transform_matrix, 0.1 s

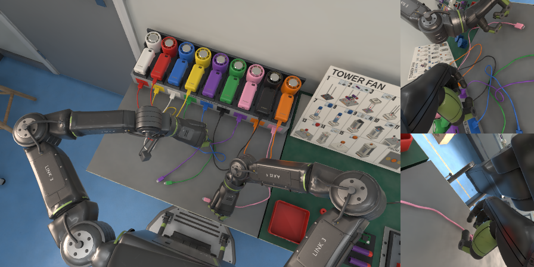R 251 -49 15, -3 24 -97, -99 -13 -1, 8, tips 18 30 106, 18 64 108, 7 43 74, -10 40 66, -21 39 60. L 423 98 132, 43 -4 -90, 9 100 0, 10, tips 17 -29 106, 17 -65 108, 6 -43 74, -10 -40 66, -21 -39 60. Base. Camera 176 1 951, 30 10 -95, 35 -94 1
right matrix: 0.125 -0.992 -0.026 0.251 -0.961 -0.127 0.244 -0.049 -0.246 -0.006 -0.969 0.015; gripper: 0.008; thumb: 0.018 0.030 0.106; index: 0.018 0.064 0.108; middle: 0.007 0.043 0.074; ring: -0.010 0.040 0.066; little: -0.021 0.039 0.060
left matrix: -0.899 0.093 0.429 0.423 0.083 0.996 -0.042 0.098 -0.431 -0.002 -0.903 0.132; gripper: 0.010; thumb: 0.017 -0.029 0.106; index: 0.017 -0.065 0.108; middle: 0.006 -0.043 0.074; ring: -0.010 -0.040 0.066; little: -0.021 -0.039 0.060
base: 0.000 0.000 0.000

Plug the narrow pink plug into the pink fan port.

right matrix: 0.123 -0.992 -0.026 0.251 -0.962 -0.126 0.244 -0.051 -0.246 -0.005 -0.969 0.008; gripper: 0.005; thumb: 0.018 0.033 0.105; index: 0.018 0.061 0.106; middle: 0.007 0.043 0.073; ring: -0.010 0.040 0.065; little: -0.021 0.039 0.059
left matrix: -0.899 0.093 0.428 0.423 0.083 0.996 -0.041 0.098 -0.430 -0.001 -0.903 0.132; thumb: 0.017 -0.029 0.107
